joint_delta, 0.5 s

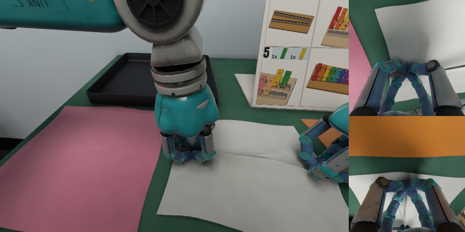R joints 46 61 -64 133 65 -79 -53, 305 -206 12, 1 16 -99, -67 74 11, 1, tips 0 -7 119, 5 0 118, 0 7 119, -5 0 118. L joints 68 23 -77 108 -113 79 48, 322 -13 13, -2 -18 -98, 66 -75 12, 6, tips 0 10 120, 10 0 120, 0 -9 120, -8 0 119. Torso joints 443. Base. Head 4 40. Camera 162 6 225, 76 5 -64, 7 -100 0

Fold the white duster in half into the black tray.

R515507512512523489507506t500497504i504500505m500503504r496500506 L513506514512516512505494t500488492i480500486m500521486r518500487 E500501
